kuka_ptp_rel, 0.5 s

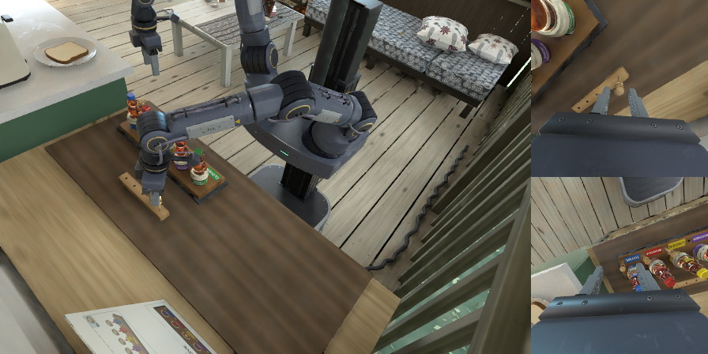R joints -18 7 -35 96 -16 73 2, 392 -370 999, -1 0 -100, 25 97 0, 60. L joints -22 68 2 40 -19 75 -17, 644 -22 884, 8 -7 -99, 70 72 0, 34. Torso joints 447. Base. Camera 888 457 1577, -55 -35 -75, -66 74 13

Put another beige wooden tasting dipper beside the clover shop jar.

L: PTP_REL {A1 0.28, A2 0.63, A3 -0.14, A4 0.83, A5 -0.08, A6 -1.35, A7 0.14}
L: GRIP(12.5)
